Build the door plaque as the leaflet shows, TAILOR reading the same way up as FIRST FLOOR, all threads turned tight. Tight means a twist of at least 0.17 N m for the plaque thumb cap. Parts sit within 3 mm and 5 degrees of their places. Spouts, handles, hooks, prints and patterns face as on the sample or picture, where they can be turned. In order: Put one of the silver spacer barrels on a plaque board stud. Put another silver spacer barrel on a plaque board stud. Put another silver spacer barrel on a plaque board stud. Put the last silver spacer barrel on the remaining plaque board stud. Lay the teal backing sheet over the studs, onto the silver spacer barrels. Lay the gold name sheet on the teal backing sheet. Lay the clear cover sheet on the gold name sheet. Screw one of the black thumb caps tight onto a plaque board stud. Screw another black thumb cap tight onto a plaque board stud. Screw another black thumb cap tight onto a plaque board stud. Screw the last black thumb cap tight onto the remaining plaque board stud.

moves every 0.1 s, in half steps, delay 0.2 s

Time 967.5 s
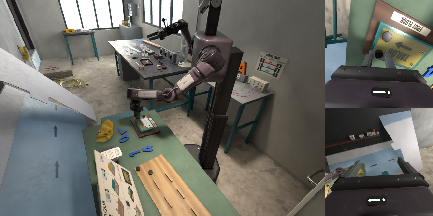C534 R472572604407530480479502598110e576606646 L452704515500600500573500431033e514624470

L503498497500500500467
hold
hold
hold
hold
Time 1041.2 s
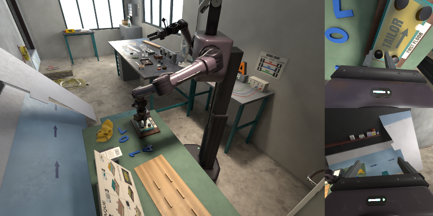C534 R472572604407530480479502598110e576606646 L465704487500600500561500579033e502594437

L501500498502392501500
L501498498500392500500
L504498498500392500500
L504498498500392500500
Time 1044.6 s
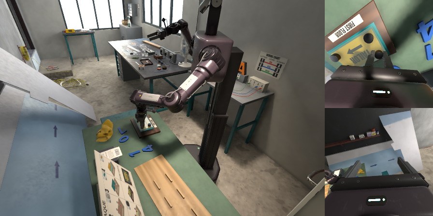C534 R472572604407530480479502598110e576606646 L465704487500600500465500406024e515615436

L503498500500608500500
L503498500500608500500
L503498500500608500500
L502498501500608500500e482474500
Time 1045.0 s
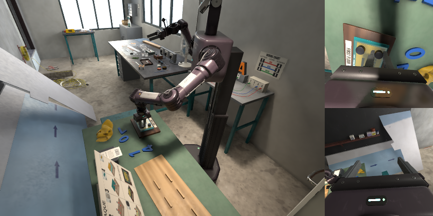C534 R472572603407530480479502598110e576606646 L465704486500600500408500461024e512610435

L502498501500606500500
L503498500500606500500
L503498500502608501500
L504498501500608500500
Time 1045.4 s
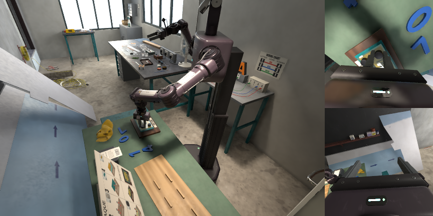C534 R472572603407530480479502598110e576606646 L465704486500600500408500540024e509605435

L504498501500608500500
L504498501500608500500e482472509
L504498501500608500500
L504498501500608500500
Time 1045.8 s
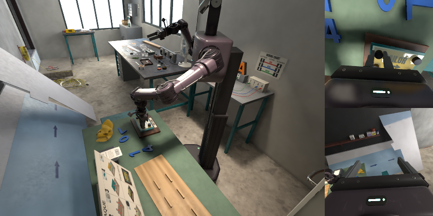C534 R472572604407530480479502598110e576606646 L464704487500600500467500594024e506600435

L504498501500608500500
L504498501500608500500
L506498499500606500500
L504500498500606500500
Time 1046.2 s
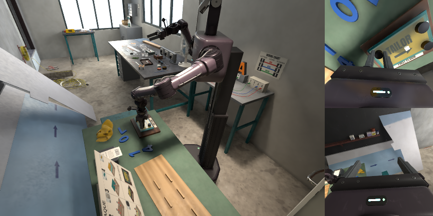C534 R472572604407530480479502598110e576606646 L464704487500600500546500589024e503595437

L504500498500608500500
L504500498500608500500e482472522
L504500498500608500500
L504500498500608500500
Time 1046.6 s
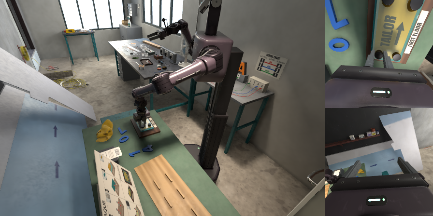C534 R472572604407530480479502598110e576606646 L465704487500600500596500528024e500589439

L504500498500606500500
L504500498500606500500
L504500498500600500510
L503500500500562500509
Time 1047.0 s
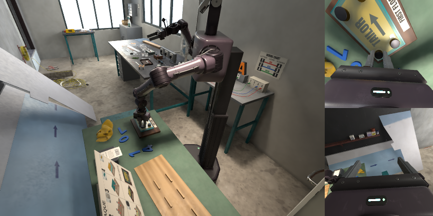C534 R472572604407530480479502598110e576606646 L465704487500600500586500449024e497582443

L501500498500522500500
hold
L501498498
hold
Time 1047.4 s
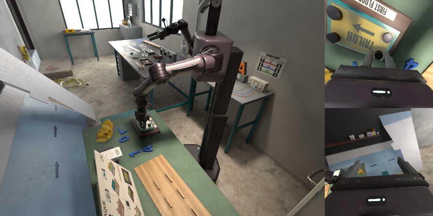C534 R472572604407530480479502598110e576606646 L465704487500600500568500427034e496580445

L501498498502492501500
L501498498502454501500
L503498497500414500500
L501498496500394500500
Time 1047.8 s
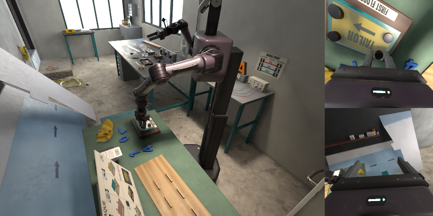C534 R472572604407530480479502598110e576606646 L465704487500600501578501438033e496581444

L501498498500392500500
L501500498500392500500
L501500498500392500500
L503498497500392500500
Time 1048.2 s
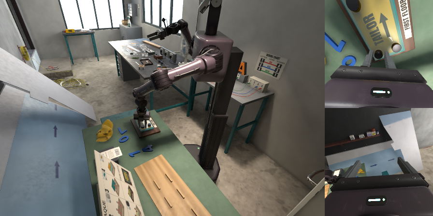C534 R472572604407530480479502598110e576606646 L465704487500600500599500514033e499588439

L501498498500392500500
L501500498500392500500e509522495
L503500500500392500500
L503498500500392500500
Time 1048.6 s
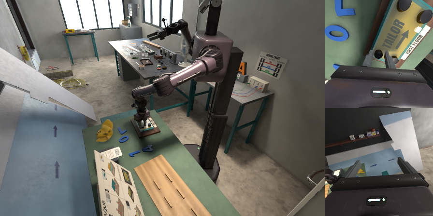C534 R472572604407530480479502598110e576606646 L465704487500600500557500582033e502594437

L503498497500392500500
L501498496500392500500
L501498498500392500500
L503500500500392500500
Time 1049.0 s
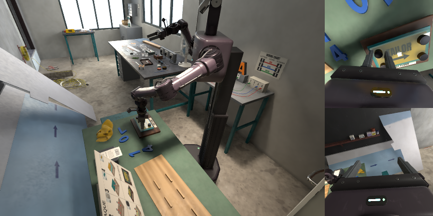C534 R472572604407530480479502598110e576606646 L465704487500600500479500598033e505600435

L503500500500392500500
L501498498500392500500
L501498498500392500500e509518502
L503500497500392500500
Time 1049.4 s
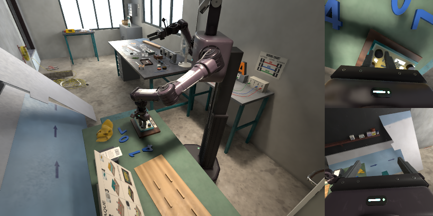C534 R472572604407530480479502598110e576606646 L465704487500600500414500551033e509605435

L503498497500392500500
L501498498500392500500
L503500500500392500500
L503500500500392500500
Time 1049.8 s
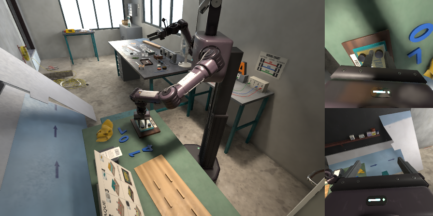C534 R472572604407530480479502598110e576606646 L465704487500600500404500472033e511610434

L503498500500392500500
L501498498500392500500
L501500498500392500500e509514508
L501500498500392500500
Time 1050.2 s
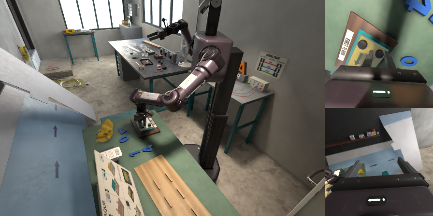C534 R472572604407530480479502598110e576606646 L465704487500600500455500411033e515615436

L501498498500400500500
L504498498502438501500
L503498500502478501500
hold
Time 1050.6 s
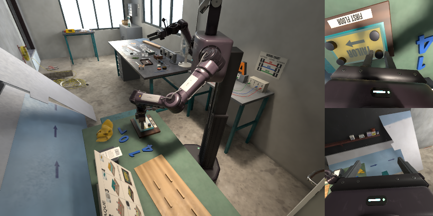C534 R472572604407530480479502598110e576606646 L465704487500600500521500402033e517618436

L501498498500500500481
hold
hold
hold
hold
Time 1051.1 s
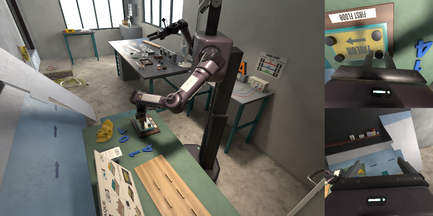C534 R472572604407530480479502598110e576606646 L465704487500600500523500403033e517618437

hold
hold
hold
L501500498500546500500
L501500498500592500500
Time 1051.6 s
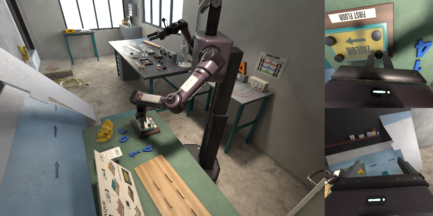C534 R472572604407530480479502598110e576606646 L465704487500600500523500403024e517618437

L501500498500606500500
L500500500500608500500
L502500501500608500500
L502500501502608501500
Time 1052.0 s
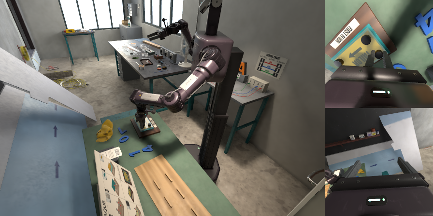C534 R472572603407530480479502598110e576606646 L465704487500600500450500413024e514614436

L502500501502610501500e483474496
L502500501500610500500
L502500501500608500500
L502500501500608500500
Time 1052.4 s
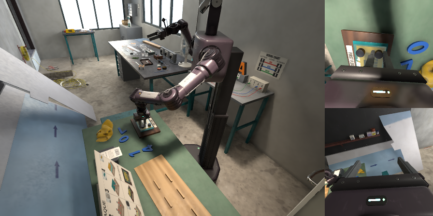C534 R472572603407530480479502598110e576606646 L465704486500600500403500478024e511609435

L502500501500608500500
L502500501502608501500
L503500503502608501500
L504500501500608500500
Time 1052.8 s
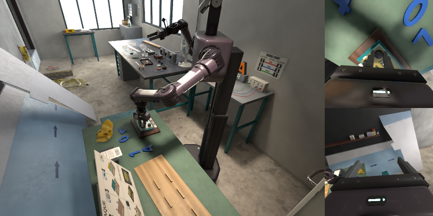C534 R472572604407530480479502598110e576606646 L465704486500600500417500556024e508605435

L504500501500610500500e482470506
L504500501502610501500
L504500501500608500500
L504500501500608500500
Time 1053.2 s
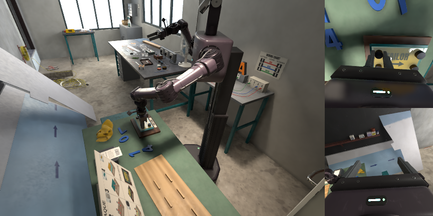C534 R472572604407530480479502598110e576606646 L464704487500600500485500599024e505599435

L504500501500608500500
L504500501500608500500
L503500500500608500500
L503500500500608500500
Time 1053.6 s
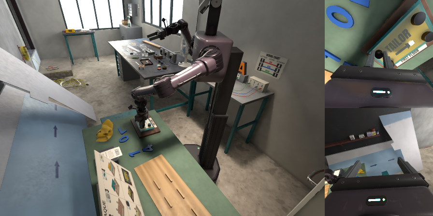C534 R472572604407530480479502598110e576606646 L464704487500600500561500579024e502593437

L504500498500610500500
L504500498500608500500e484468520
L504500498500608500500
L504500498500608500500
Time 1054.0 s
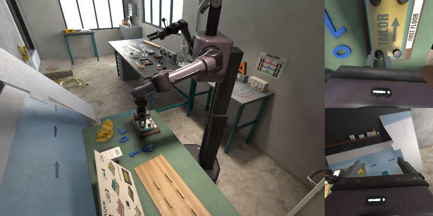C534 R472572604407530480479502598110e576606646 L465704487500600500600500508024e499587440

L503500500500608500500
L503500500500600500510
L501500498500564500500
hold
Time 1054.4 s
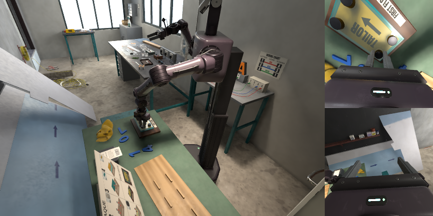C534 R472572604407530480479502598110e576606646 L465704487500600500576500435024e496581444

hold
hold
L501500498
hold
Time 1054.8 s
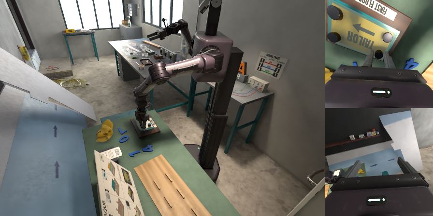C534 R472572604407530480479502598110e576606646 L465704487500600500569500427034e496580445

hold
L501498498500492500500
L501498498500454500500
L503498497500414500500
L503500497500396500500
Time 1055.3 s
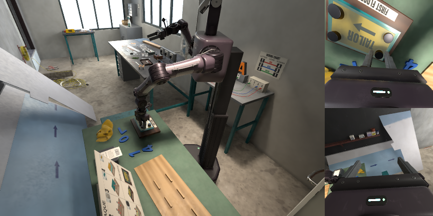C534 R472572604407530480479502598110e576606646 L465704487500600500579500438034e496581444

L501500498500392500500
L501498498500392500500
L501498498502392501500
L501500498500392500500
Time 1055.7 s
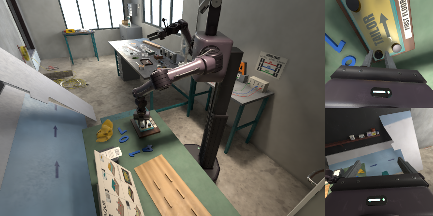C534 R472572604407530480479502598110e576606646 L465704487501600500599499514034e499588440

L503500497500392500500
L503498497500392500500
L504498498500392500500
L503500500500392500500
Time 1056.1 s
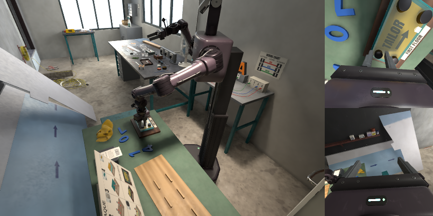C534 R472572604407530480479502598110e576606646 L465704487500600500557499582034e503594436

L501500498500392500500e510524500
L501500498500392500500
L501498498500392500500
L501498498500392500500
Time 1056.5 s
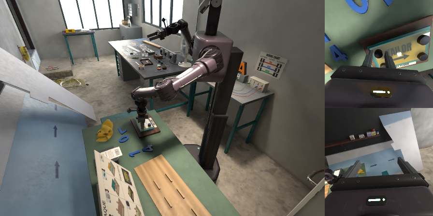C534 R472572604407530480479502598110e576606646 L465704487500600500479500598034e505600435

L501498498500392500500
L503500500500392500500
L504500498500392500500e507518504
L503500500500392500500
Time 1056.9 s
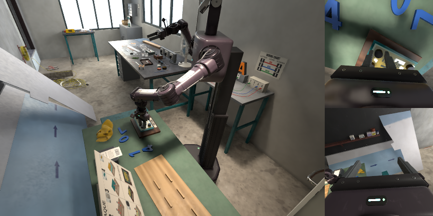C534 R472572604407530480479502598110e576606646 L465704487500600500414500551034e509605435

L501498498500392500500
L501498498500392500500
L503500497500392500500
L503500500500392500500
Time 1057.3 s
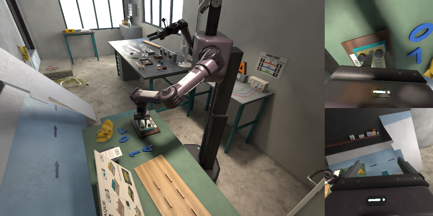C534 R472572604407530480479502598110e576606646 L465704487500600500404500472034e511610435

L503498500500392500500
L501498498502392501500
L503500497502392501500
L503500497501392498500e508516509
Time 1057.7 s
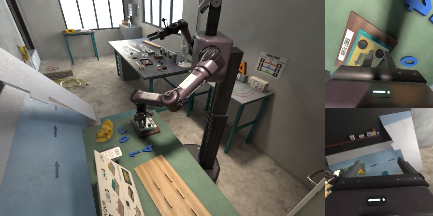C534 R472572604407530480479502598110e576606646 L465704487500600500455500411034e515615436

L501500498501400498500
L501498498500438500500
L503498500500478500500
hold
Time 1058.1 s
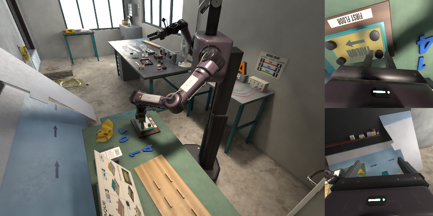C534 R472572604407530480479502598110e576606646 L465704487500600500521500402034e517618437

L501498498500500500467
hold
hold
hold
hold
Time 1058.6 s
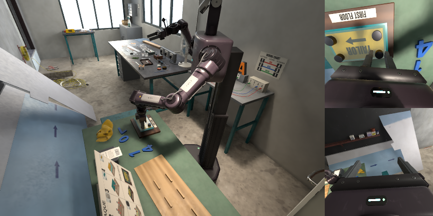C534 R472572604407530480479502598110e576606646 L465704487500600500523500403028e517618437

hold
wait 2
L502500501502546501500
L503502500502590501500
L502502501502606501500
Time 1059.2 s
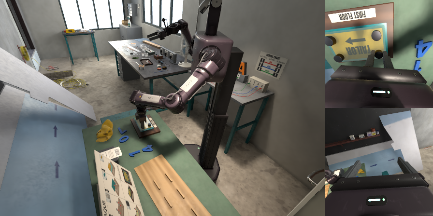C534 R472572604407530480479502598110e576606646 L465704487500600500519500402024e517618437

L502502501500606500500
L502504501500606500500
L502504501500606500500
L502506501502608501500e483476499
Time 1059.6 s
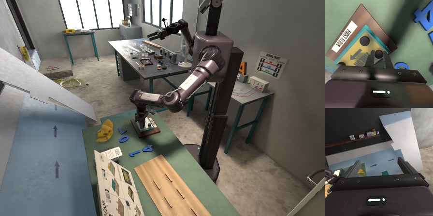C534 R472572603407530480479502598110e576606646 L465704487500600500443500418024e514614436

L502506501502608501500
L502506501500606500500
L502506501500606500500
L502506501502606501500
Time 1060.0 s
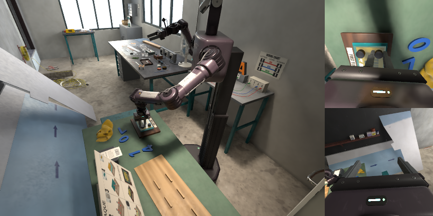C534 R472572603407530480479502598110e576606646 L465704487500600500401500484024e510608435

L503506503502608501500
L503506503502608501500
L503506503502606501500
L504506501500606500500e484476507
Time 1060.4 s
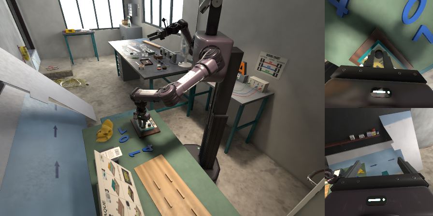C534 R472572604407530480479502598110e576606646 L465704487500600500420500561024e508604435

L504506501500608500500
L504506501500608500500
L504504501502606501500
L503504500502606501500
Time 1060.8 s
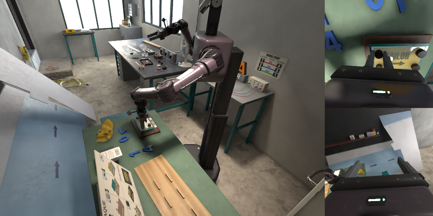C534 R472572604407530480479502598110e576606646 L465704487500600500488500599024e504598436

L503504500500602500500
L503502500500564500500e487482513
L506502499500524500500
hold
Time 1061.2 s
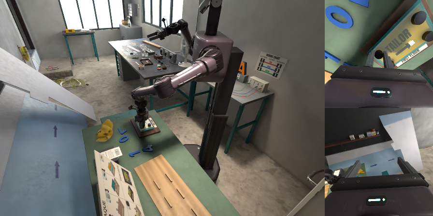C534 R472572604407530480479502598110e576606646 L464705487500600500558500582025e502594437

hold
hold
L504498498501500498512
L504496498
L504494498
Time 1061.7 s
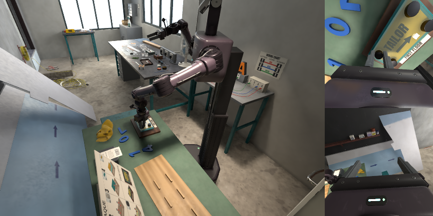C534 R472572604407530480479502598110e576606646 L464705487499600500561500579024e502593437

L504494498500500500500
hold
hold
hold
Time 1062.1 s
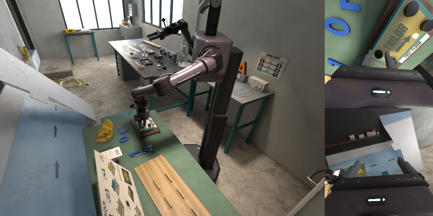C534 R472572604407530480479502598110e576606646 L465704487500600500562500579036e502593437

hold
L503500500
hold
hold
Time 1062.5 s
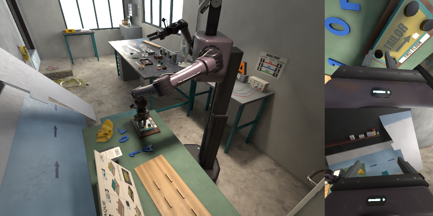C534 R472572604407530480479502598110e576606646 L465704487500600500561500579036e502593437

hold
L501482498
L503460497500500500524
L508434496
L519416492
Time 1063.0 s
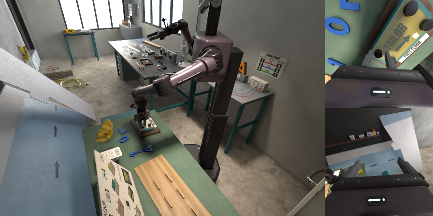C534 R472572604407530480479502598110e576606646 L465701487500600500562500579036e502591436

L533410491
L544420490
L539438490
L528460492
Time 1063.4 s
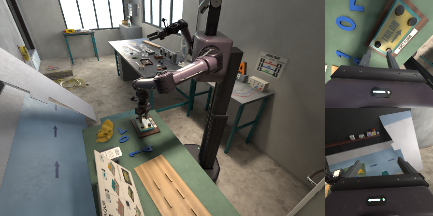C534 R472572604407530480479502598110e576606646 L470684486499600500562500579059e505583427

L514480496
hold
hold
hold
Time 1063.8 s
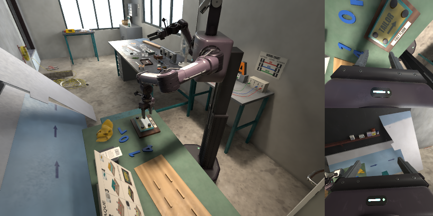C534 R472572604407530480479502598110e576606646 L475676485500600500561500579060e506580424

hold
hold
hold
hold
